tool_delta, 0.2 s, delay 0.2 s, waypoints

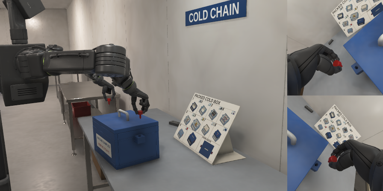R -28 295 1194, 0 100 1, 88 0 48, 17, tips 12 23 104, 20 52 105, 5 53 105, -9 36 47, -18 35 43. L -209 296 1519, 0 100 -1, -87 -1 -48, 16, tips 13 -23 105, 20 -51 105, 5 -53 105, -9 -36 47, -18 -35 43. Base. Camera 563, -1 18 98, 100 4 0

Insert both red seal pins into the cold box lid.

R509499523500503506486t503518495i498489496m500493497r500499500l501499500 L519502522499503493485t501487496i498508497m500507497r501501501l500500500 B500499500
